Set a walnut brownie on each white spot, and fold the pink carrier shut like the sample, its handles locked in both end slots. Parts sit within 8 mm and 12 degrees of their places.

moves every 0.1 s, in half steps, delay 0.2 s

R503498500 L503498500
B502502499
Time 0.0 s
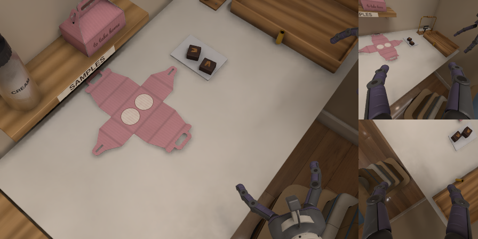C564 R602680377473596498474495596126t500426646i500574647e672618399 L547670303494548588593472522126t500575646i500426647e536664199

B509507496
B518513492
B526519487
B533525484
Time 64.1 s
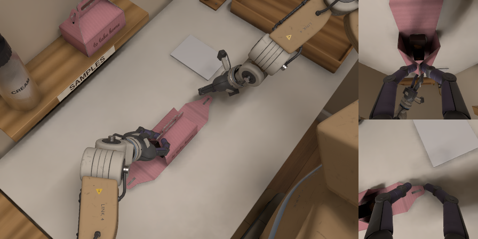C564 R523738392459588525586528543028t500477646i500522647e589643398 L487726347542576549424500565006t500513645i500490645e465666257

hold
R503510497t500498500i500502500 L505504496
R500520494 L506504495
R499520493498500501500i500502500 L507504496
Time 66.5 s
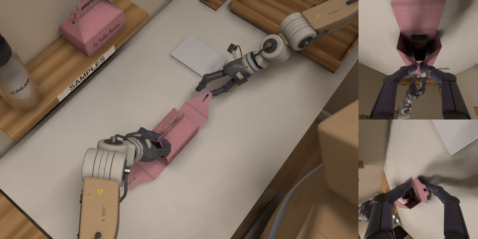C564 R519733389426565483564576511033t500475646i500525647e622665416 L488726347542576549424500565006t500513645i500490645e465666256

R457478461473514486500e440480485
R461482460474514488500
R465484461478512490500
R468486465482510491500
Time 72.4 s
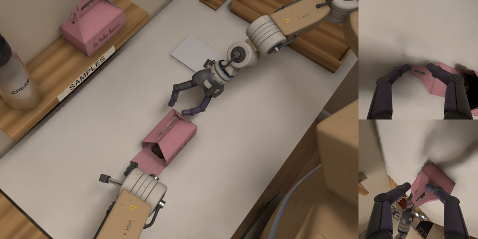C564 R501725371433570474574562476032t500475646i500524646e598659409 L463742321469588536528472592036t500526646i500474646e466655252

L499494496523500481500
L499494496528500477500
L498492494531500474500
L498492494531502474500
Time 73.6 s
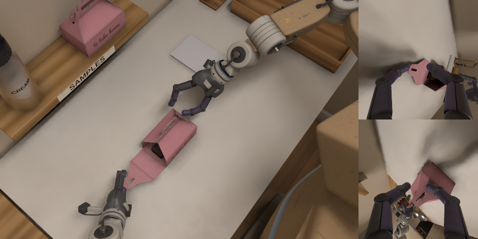C564 R501725371433570475574562476033t500475646i500525646e598659409 L463738321503565576506424564037t500526646i500473647e466672215

L511470519498496494500
L514470530495494488500e490478535
L521472537493490480500e486476548
L527474545492484472500
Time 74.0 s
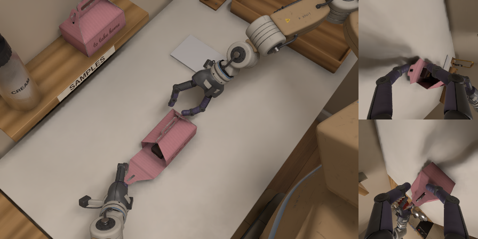C564 R501725371433570475574562476032t500475646i500524647e597659409 L465732324504565576502424565036t500526646i500474647e466670217

L531476550490484469500
L533482548491486471500
Ri500501500 L533484545492486475500i500499500
L532484541495488481500i500499500
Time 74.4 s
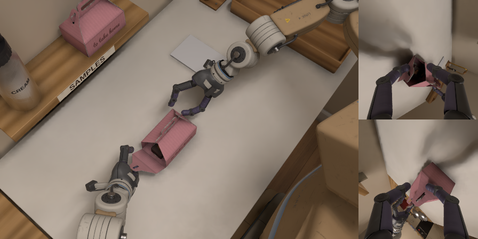C564 R501725371433570475574562476032t500475646i500524647e597659409 L470728335510569572480430569036t500526646i500474647e464666228

Ri500501499 L528486534495494488500
L525488526498496491500i500501500
L520492520i500501500
R500496497 L514496514
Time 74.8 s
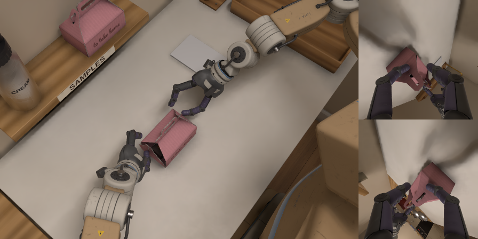C564 R501725371433570475574562476033t500475646i500525647e597659409 L476725343514570570466437570037t500526646i500473647e463664238

R499496496 L511496509500500500500
R498496494i500499501 L509494508
L508494506
Li500502500
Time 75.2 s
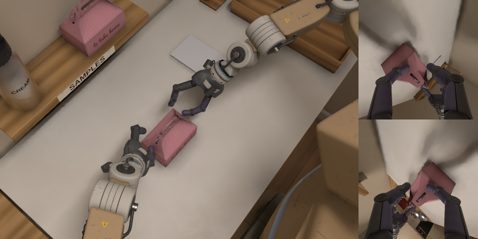C564 R501725371433570475575562476034t500475646i500525646e597659408 L479725346514570570465438570037t500526646i500473647e463664242

R500498494
hold
Rt500494500i500505501 Lt500507500i500495500
R505494503t500488500i500513500 L498496494t500510500i500490500
R515490511i500515500 L491492484i500489500
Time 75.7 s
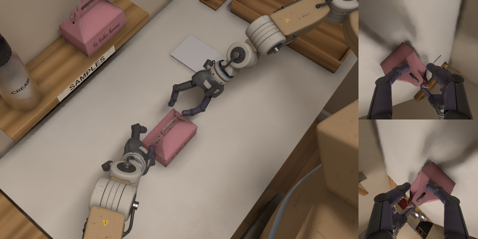C564 R501725371434570475575562477033t500475646i500525647e597659408 L479725346514570570465438570037t500527646i500473647e463663243

R524482516i500510500 L487484475i500492500
R533472517i500503500 L486474468i500498500
R542460519i500499500 L487460456e504478458
R551452520 L489450447e507472450
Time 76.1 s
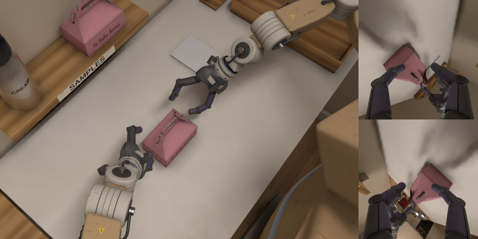C564 R504723374433570475574562476057t500464646i500538647e601658410 L476722342514570570465438570057t500536646i500463646e463663239

R564448520 L492448434
R574450519 L494450424
R580452521 L493450417
R574458519 L493456423
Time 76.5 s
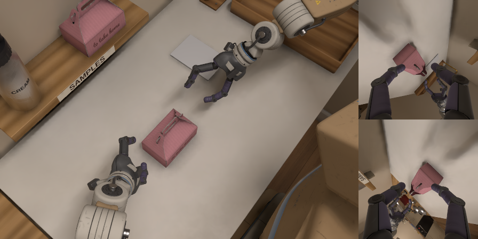C564 R516713378433570475574563476057t500463646i500537647e613653413 L474713330514570570465437569056t500536646i500463647e465658227

R547474513 L496474451
L498490486
R501498502
hold
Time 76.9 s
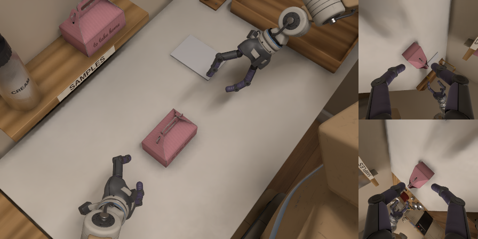C564 R528706382433570475574563476057t500463646i500537647e629651414 L473706317514570570465437569056t500536646i500464647e469658212

hold
hold
hold
R502496499 L503496497
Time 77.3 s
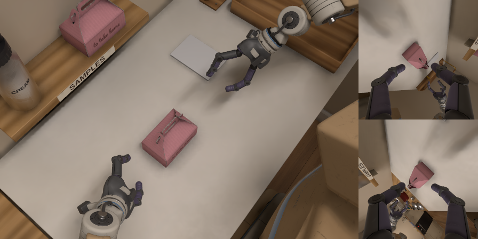C564 R528706382433570475574562476057t500463646i500537647e629651414 L472706317515570570465438570056t500536646i500464647e469658212

hold
L502498499
L502498499
hold
hold
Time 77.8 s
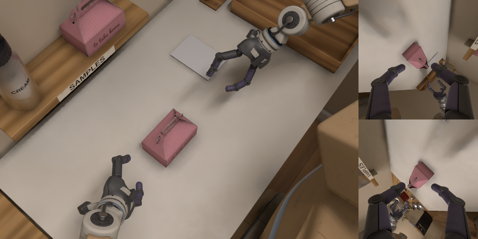C564 R528706382433570475574562476057t500463646i500537647e629651414 L472705317514570570465438570056t500536646i500464647e469658212

hold
hold
hold
hold
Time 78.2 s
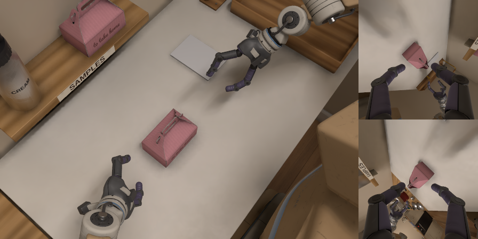C564 R528706382433570475574562476057t500463646i500537647e629651414 L472705317515570570465438570056t500536646i500464647e469658212

hold
